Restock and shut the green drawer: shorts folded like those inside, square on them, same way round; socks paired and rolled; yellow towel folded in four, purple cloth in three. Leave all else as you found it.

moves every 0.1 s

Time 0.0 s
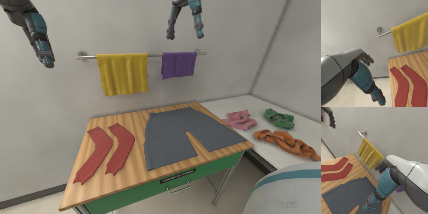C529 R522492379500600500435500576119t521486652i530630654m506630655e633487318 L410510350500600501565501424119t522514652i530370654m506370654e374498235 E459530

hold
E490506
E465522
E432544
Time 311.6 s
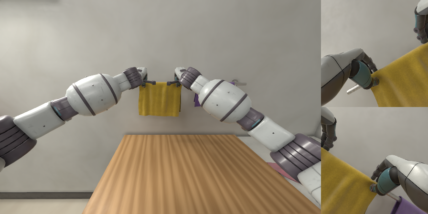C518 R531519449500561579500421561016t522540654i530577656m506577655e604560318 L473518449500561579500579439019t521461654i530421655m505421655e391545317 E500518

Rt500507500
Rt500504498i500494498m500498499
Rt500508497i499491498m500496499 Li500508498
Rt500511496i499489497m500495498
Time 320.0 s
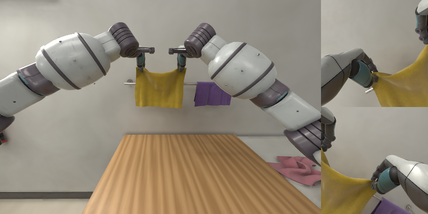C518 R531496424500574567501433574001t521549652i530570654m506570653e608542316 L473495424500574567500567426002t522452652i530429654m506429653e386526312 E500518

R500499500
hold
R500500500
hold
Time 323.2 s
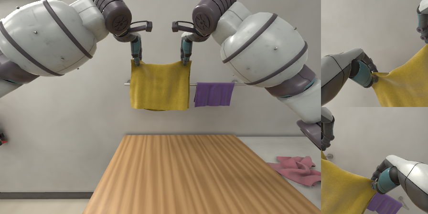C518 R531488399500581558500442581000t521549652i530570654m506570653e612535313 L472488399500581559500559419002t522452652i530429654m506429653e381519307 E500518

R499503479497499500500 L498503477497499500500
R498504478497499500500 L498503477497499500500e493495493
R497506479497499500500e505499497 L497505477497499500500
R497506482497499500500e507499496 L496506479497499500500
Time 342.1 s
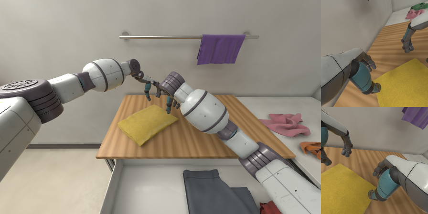C536 R520606394487599509562501578053t521522653i530595655m506595654e593602307 L488605429509599487424499435053t521479653i530405655m506405654e404547324 E500536

R505521505495502499500i500495500 L505521501501499504500
R505521504496502499500t500504500i500496500m500495500e500503499 L504520502501499505500t500496500i500505500m500505500
R505520503496502499500t500505499i500496499m500498499e500502499 L503519501501499505500t501494499m500502500
R505518503496502499500t500499500i500499500m500499500e498503499 L504519500501500505500t501500500i500501500
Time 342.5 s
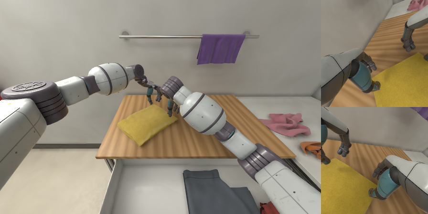C536 R522614395488599502565506576041t521528653i530589654m506590654e592603306 L489613429503599488425494434041t522472653i530411655m506410654e407549325 E500536

R504519504496502500500t500502500i500498500m500499500e497503499 L505519500501500504500t500498500i500502500m500501500
R504519504496502500500t501507499i500495500m500497500 L504519501501499504500t500501500i499500500
R503512503t500501500i500500501m500500501 L501511501501499503500i499500500
Rt500498500i500502500 Li500499500
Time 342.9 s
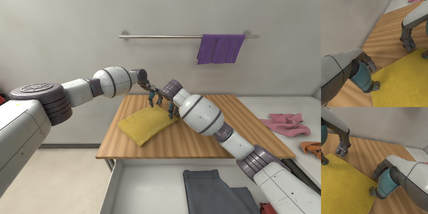C536 R523620396488599498566509574037t522531653i530587655m506589654e591605305 L490619429498599489426491434041t522473653i529411654m506411654e410550325 E500536

R500499499500500499500i500503500m500501500
hold
hold
hold
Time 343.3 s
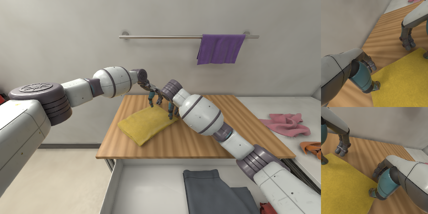C536 R523620396489599498566509574042t521527653i530589654m506589654e591604305 L490619429498599489426491434042t522473653i530411655m506411654e410550326 E500536

hold
R499500500 L500500500
hold
hold
hold
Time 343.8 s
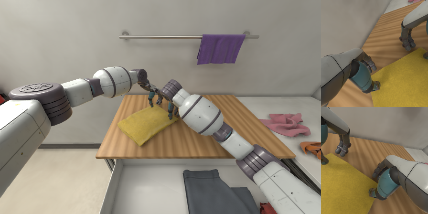C536 R523620396489599498566509574042t521527653i530589654m506589654e591604306 L490619429498599489426491434042t522473653i530411655m506411654e410550326 E500536

R500504500 L500504500
R500507500 L500508500
R500509500 L500509500
R500507500 L500508500e502500501
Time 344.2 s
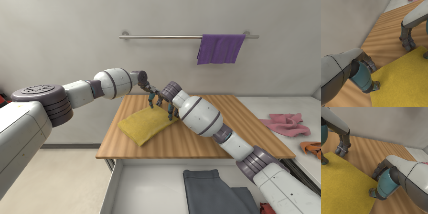C536 R523623396489599498566509574042t521527653i530589654m506589654e591605305 L490622429498599489426491434042t522473653i530411655m506411654e410552326 E500536

R500506499 L500506500
R500505499 L500504500
R500504500 L501504500
R500503501 L501503500
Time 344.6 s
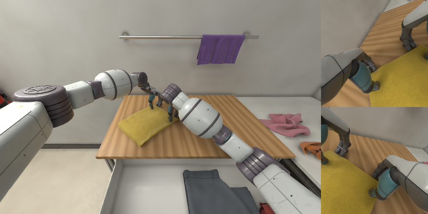C536 R523625396489599498566509574042t522527653i530589654m506589654e591607304 L490624430498599489426492434041t522473653i530411655m506411654e410552326 E500536

L500503500
Lt500500501m500499501
hold
Rt500500501m500501501 Lm500498501
Rt500501501i500499500m500500501 Lt500498500i500501500m500500501
R499501499499500501500t500503500i500498500 L499503499499500501500t500496499i500502500
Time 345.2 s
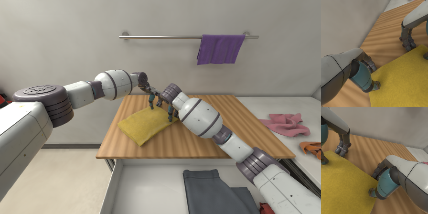C536 R523625397489599498566509574041t521527654i530589654m506589654e591607304 L491624430498599490426492434041t522473654i530411655m506412654e410552326 E500536

R498502499t501512498i500493499m500497499 L498503499498500501500t500490498i500506499m500503500
R498502498499500502500t501521495i500487497m500493498 L498503498498500502500t501482496i500510498m500506498
R498502498498500502500t502528492i500482495m500490497 L498504498498500502500t502475493i500515496m501509497
R498501499t502524492i499484496m500490498 L498503498498500502500t503474492i500516496m501509498
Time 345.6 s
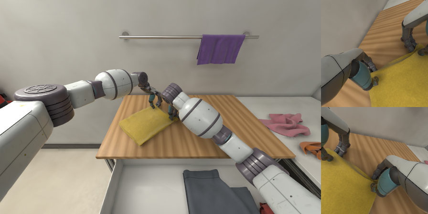C536 R522625396487599496566512574009t523549649i530574651m506582652e591607304 L490624429496599487426488434012t523454649i530423652m506419652e411551326 E500536

R498501499498500501500t502517494i499489497m501492498 L498501499t502481493i500513496m500508498
R499501499498500502500t501512496i500491498m501494499 L499500499498500501500t502484495i500512497m500506499
R499501498t501513496i500489497m500494499 L498501499498501502500t502484494i499513496m500506499
R498501498498500501500m500494499 L498501499t502483494i499514496m500506499
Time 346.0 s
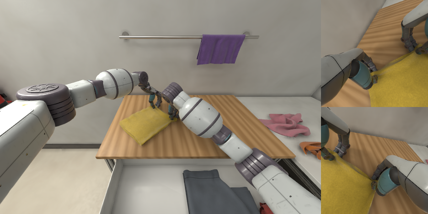C536 R521625395485599494566515574004t523551649i530574652m506577652e590608304 L489624428493599485426485435007t521451649i530424652m506424652e412551326 E500536

R498501498498500501500t501514495i500487497m500493499 L497501499499500502500t503482493i499514496m500507499
R498501498498500501500i500487496 L497501499498500502500t503481493i500515496
R498502498498500501500t501516494i500486495m500493498 L498501499t504480492m500507498
R499502498498499502500t501518493i499485495m500493498 L497501499499500501500t505479492i500515495m500507498
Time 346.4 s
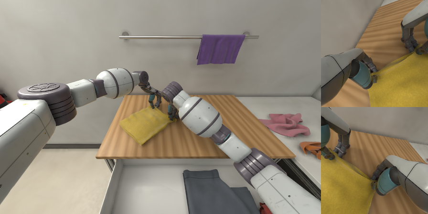C536 R520625394483598491565518574002t523551650i530573653m506574653e589608304 L488624427492598483426483435003t520450650i530427652m506426652e413551327 E500536

R499502498t501519492i499484494m500493497 L497501499498500502500i499515495m500508498
R499502498498500501500t502521492i499483494m500492497 L497501499498500502500t505478492
R499503498498500501500i499482494 L498501499499500502500t505477491i499516494m501508497
R500503499498500501500m501492497 L498502500499500502500i499517494m501508497
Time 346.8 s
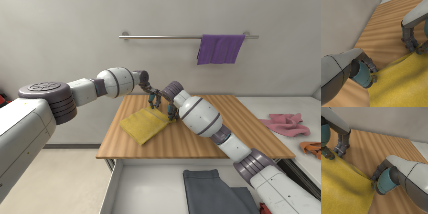C536 R520625393481598489564521574001t523551650i529573653m505573653e589608304 L487624427489598481426480435003t520450650i530427653m506427653e414550327 E500536

R500503500498500501500t502522491i500481493m501491497 L499502500t505476490m501509497
Rt502523490 L500502500499500501500
Rt502524490i500481493
Ri499480492m500491496 Li499518493m500509496
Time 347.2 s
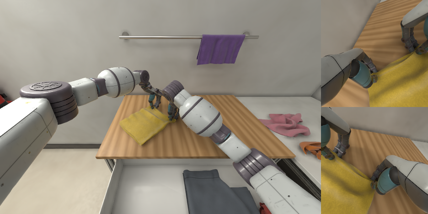C536 R520625394480597488564522573001t524551651i531572654m506572654e588608304 L487624426488597480427478436002t519451651i529428653m506427653e415550328 E500536

hold
Lt505475489
Rt502525489m501491496
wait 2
R501502500500500500500 L500501502
R502501501 L501500503500500499500
R503499502501500499500m500491496 L502498503
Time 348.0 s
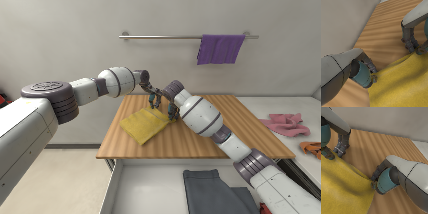C536 R520624394480597488564522574000t524551651i531572654m506571654e589608304 L488624427488597480427478436002t519451651i529428653m505427653e415550328 E500536

R503496502 L501495503501500499500
R502494501m500491496 L501492502m501509496
R501492501501500499500 L500491501501500499500
R501490500 L500490501501500499500
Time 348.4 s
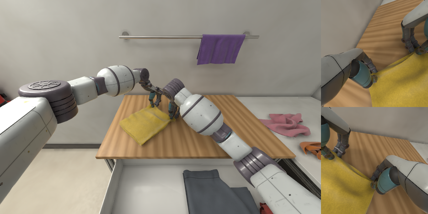C536 R521622394481598490564520574000t524551651i531572654m506570653e589607305 L488621427490598481426480435002t519451651i529428653m506427653e415549327 E500536

R501489500501500499500i498479492 L500490500501500499500
R500489499502501498500e502493505 L500489500502500498500
R499488498503501497500 L499487499503500497500e488493498
R498485498503500497500t502526489 L497484499503500497500e486491496
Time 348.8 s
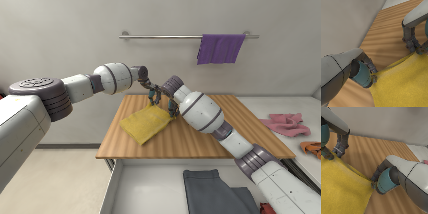C536 R521617394484598493566516574000t523551651i529572654m506570653e590604306 L488617427492598484426483435002t519451651i529428653m506427653e411546326 E500536

R498481498503500497500m501491496 L497481499503500496500e486491496
R498479497503500497500i500479491 L497479498503500496500
R497478496502500497500i500478491e506480510 L496478497502499497500
R496476496502500497500e515466515 L495475497502499497500
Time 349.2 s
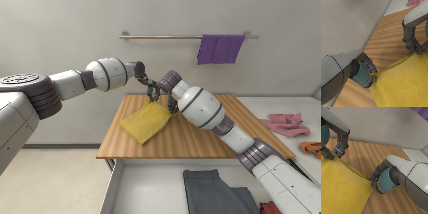C536 R520607393489599498566510574000t524551651i531572655m507570654e590599309 L487607426497599488426490434002t519450651i529428653m506427653e405543324 E500536

R497473496503500497500e519458516 L495472497503500496500
R497472494503500497500e518456514 L495471497503500496500
R497472494502501498500e514456513 L494472497503500497500
R498483497501501499500e508472508 L496482498
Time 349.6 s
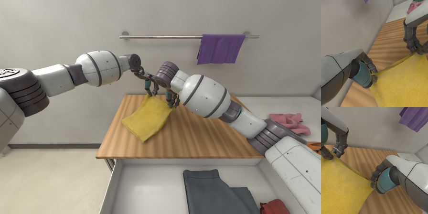C536 R518596391492600502567503574000t524551651i531572655m507570654e597581316 L485595425501600493426496433002t519450651i529428653m506427653e398538322 E500536

R500494499t501526488 L498493499500500499500
L500500501
hold
hold
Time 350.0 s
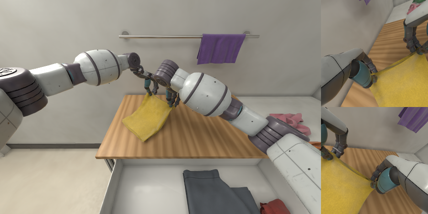C536 R518595391492600502567503574000t524551651i531572655m507570654e598578316 L485595425502600492426496433002t519450651i529428653m506427653e397538321 E500536

L499499500
hold
R498496497500499500500e502494501 L497495498
R494488494500498499500e503483504 L492487495501498499500
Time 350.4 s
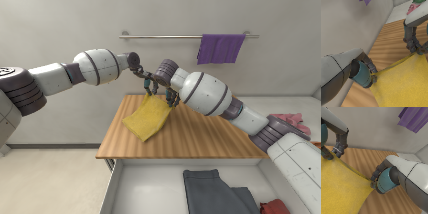C536 R517594390492600502566503575000t524551651i531572655m507570654e598577316 L484593424502600492426496433002t519450651i529428653m506427653e397537321 E500536

R492480491500497499500e504475506 L489479492
R490477489500496499500e504475506 L487477490501498499500
R491478490500496500500e502475506 L488477489500497499500
R493479491500497500500e502476505 L489479490500497499500
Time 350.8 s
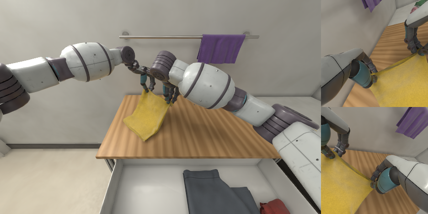C536 R513585387493600503563502578000t524551651i531572655m507570654e599567319 L480584420504600494429498430002t519450651i529428653m506427653e390533317 E500536

R494479492500497499500e503477504 L490478491501498499500
R494479492500497499500e501479504 L490478490501498500500
R495479493501497500500e503477503 L490478489500497500500
R497479493501496500500e507473501 L491478489500497499500
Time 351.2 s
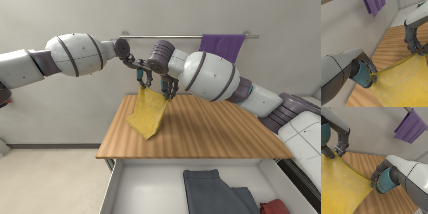C536 R511577384494600504560500580000t524551651i531572655m507570654e600558321 L476577416504600495431499428002t519450651i529428653m506427653e384528313 E500536

R499478494500495499500e509467500 L491478489501497499500
R500478495500495499500e509466499 L492477489501495499500m501510496
R501477496500494500500e511467497 L492477488500493499500
R501476496500493500500m500491496e513467495 L491477488500493500500
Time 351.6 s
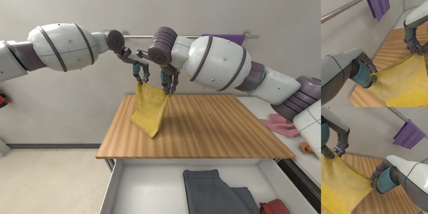C536 R511567382495600505552499585000t525551651i531572655m507570654e604544320 L473566410506600496437501422002t519450651i529428653m506427654e378523309 E500536

R502476496500493500500e512466494 L491476488501493500500
R502477496501494500500e511465493 L492476488501493499500
R502478497501494500500e511466492 L492478487500493499500
R502479497500493500500e511468491 L493479487500493500500
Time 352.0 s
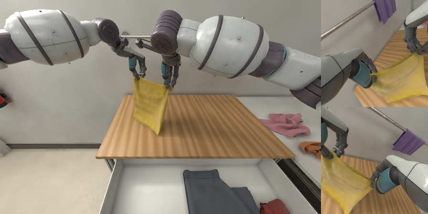C536 R511558381495600505544497590000t525551651i531572655m506569654e608530318 L470557405507600498445502416002t518450651i529429653m506427654e373517304 E500536

R503481497500493500500e510476492 L495481487501493500500
R503484496501493499500m500491496e509486493 L496483486501492500500
R503487496501492499500e509494494 L498487484500491500500t507475490
R503490496501490500500e513497492 L499489482501490500500
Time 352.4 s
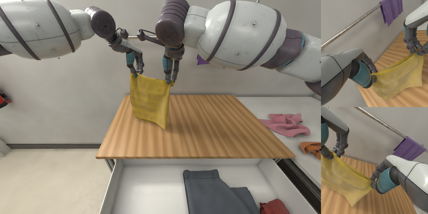C536 R512552379495600506536496593000t525551651i531572655m506569654e611523315 L469551399508600500454504411002t518450651i529429653m506427654e369513299 E500536

R506491496500489500500 L501491481501489500500
R508491495500489500500 L503491479501488500500i500518493
R509491495501489501500 L504491478501488500500t507475489
R510493495501488501500 L505492477501488500500
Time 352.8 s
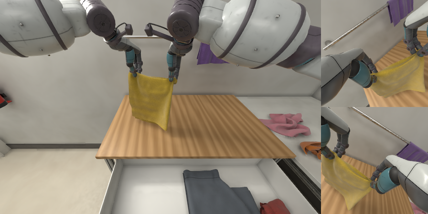C536 R515548377494600506518495598000t525551651i531572655m506568654e618522311 L470547389508600504472506404001t517450651i529429653m506427654e366508295 E500536

R512493496501488500500 L506494476500489500500t507474489m500511495e499488494
R513495495501489500500 L508495475500489500500e500486494
R514496495501489500500e520513487 L509496474500488500500e502486496
R516497495501488500500 L511496472501488500500t508474489e504487498
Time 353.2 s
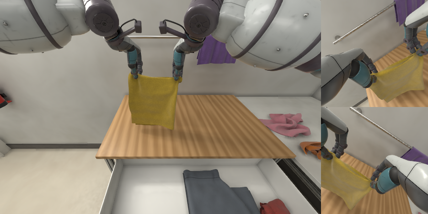C536 R520546375494600507502493600000t526551651i531572655m506568654e626525306 L474545379508599506490507401001t516450651i529429653m505427654e365503292 E500536

R513499496500491501500 L509498478500491501500
R507500498500496501500i498477491 L504500489
hold
Rt500527488
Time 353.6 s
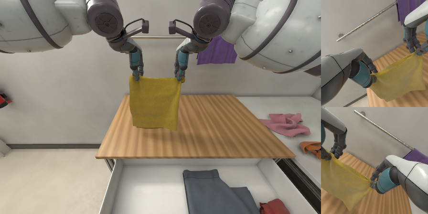C536 R522546374493599507496493600000t526551652i532571655m506568654e630528303 L475545374507600507495507400001t516450651i529430653m505427654e366501292 E500536

L498500502500500500500
Rm501492496
Ri497477490
hold
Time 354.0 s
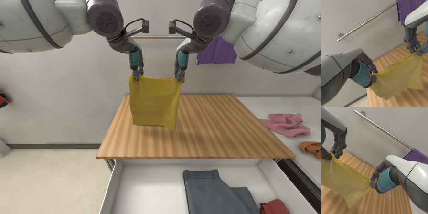C536 R522546374493599507496493600000t526551652i531572655m507568653e630528303 L476545374507599507496507400001t516450651i529430653m505427654e366501292 E500536

hold
Rm500492496
hold
hold
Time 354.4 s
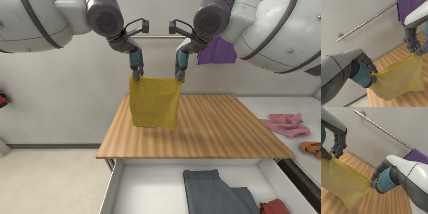C536 R522546374493600507496493600000t526551652i530572655m506567653e630528302 L476545374507599507496507400001t516450651i529430653m505427654e367501292 E500536

hold
hold
hold
hold
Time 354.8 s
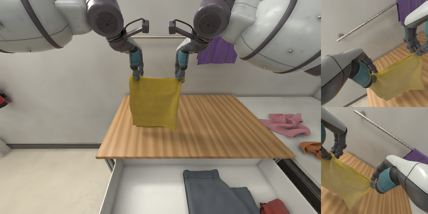C536 R522546374493600507496493600000t526551652i530572655m506567653e630528302 L476545374507599507496507400001t516450651i529430653m505427654e367501292 E500536

hold
hold
hold
hold
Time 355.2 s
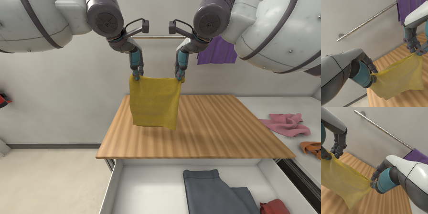C536 R522546374493600507496493600000t526551652i530572655m506567653e630528303 L476545374507599507496507400001t516450651i529430653m505427654e366501292 E500536

hold
hold
hold
hold
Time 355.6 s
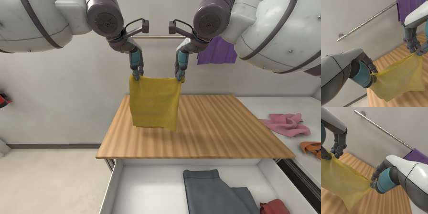C536 R522546374493600507496493600000t526551652i530572655m506567653e630528302 L476545374507599507496507400001t516450651i529430653m505427654e366501292 E500536

hold
hold
hold
hold
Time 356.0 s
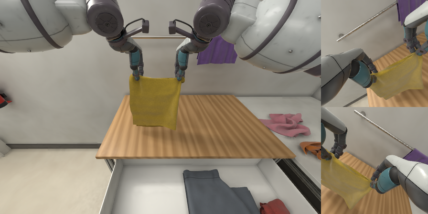C536 R522546374493600507496493600000t526551652i530572655m506567653e630528302 L476545374507599507496507400001t516450651i529430653m505427654e366501292 E500536

hold
hold
hold
hold
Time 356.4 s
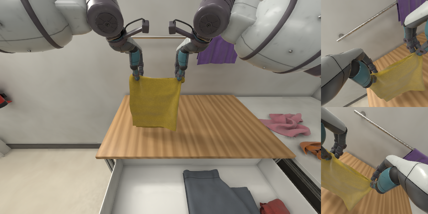C536 R522546374493600507496493600000t526551652i530572655m506567653e630528302 L476545374507599507496507400001t516450651i529430653m505427654e367501292 E500536

hold
B497500500
B488502500
B477504500
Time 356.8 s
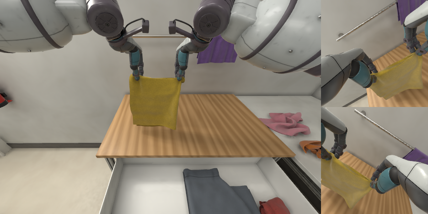C536 R522546374492600506496494600000t526551652i530572655m506567653e630527302 L476545374507600506496507400001t516450651i529430653m505427654e366500292 E500536

B465506499
B455507499
B446508499
B440509499
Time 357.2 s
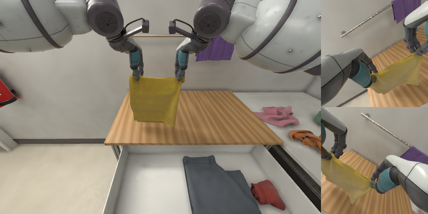C536 R522546374492600506496493600000t526551652i530572655m506567653e630528306 L476545374507600507496507400001t516450651i529430653m505427654e367501295 E500536

B436510499
B435511499
B435511499
L498500500 B437510499
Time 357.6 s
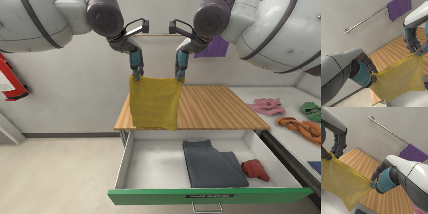C536 R522546374493600507496493600000t526551652i530572655m506567653e631528306 L476545374507599507496507400001t516450651i529430653m505427654e367501296 E500536

B441509499
B448508500
B457507500
B467505499
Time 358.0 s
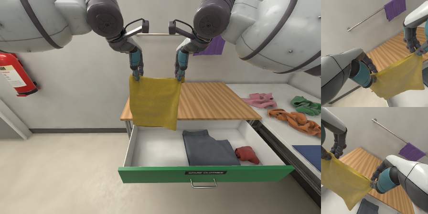C536 R522545374493599507496493600000t526551652i530572655m506567653e630528304 L476544374507599507496508400001t516450651i529430653m505427654e366501293 E500536

B477503499
B489502500
hold
hold
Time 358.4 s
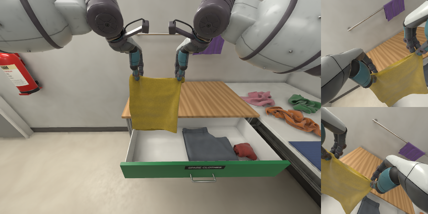C536 R522546374493599507496493600000t526551652i530572655m506567653e630528303 L476545374507599507496508400001t516450651i529430653m505427654e366501292 E500536

hold
hold
hold
hold
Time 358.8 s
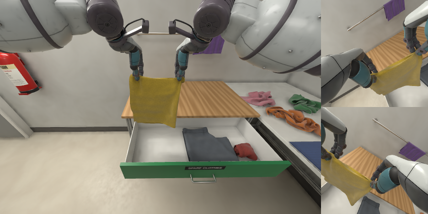C536 R522546374493599507496493600000t526551652i530572655m506567653e630528303 L476545374507599507496507400001t516450651i529430653m505427654e366501292 E500536

hold
hold
hold
hold
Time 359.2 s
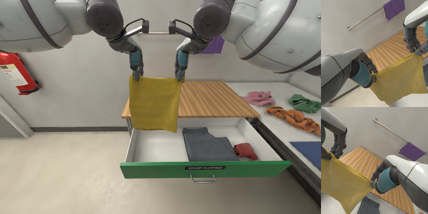C536 R522546374493600507496493600000t526551652i530572655m506567653e630528302 L476545374507599507496507400001t516450651i529430653m505427654e366501292 E500536

R500499499 L500499499
hold
E500506
E500518
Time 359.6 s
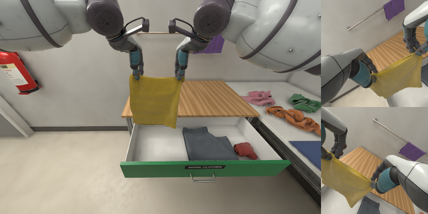C536 R522546374492599507496493600000t526551652i530572655m506567653e630528303 L476545374507599507496507400001t516450651i529430653m505427654e366501292 E500536

E500527
E500523
hold
hold
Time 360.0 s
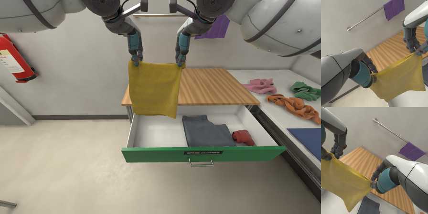C541 R522544375492599507496493600000t526551652i530572655m506567653e630526304 L476543375507599507496507400001t516450651i529430653m505427654e366499293 E500542

hold
hold
hold
hold
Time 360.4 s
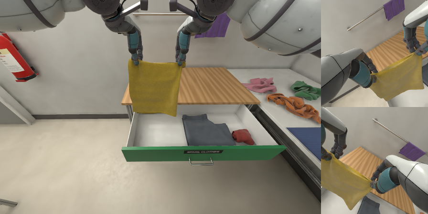C542 R522544375492599507496493600000t526551652i530572655m506567653e630526304 L476543375507600507495507400001t516450651i529430653m505427654e366499293 E500542

hold
hold
hold
hold
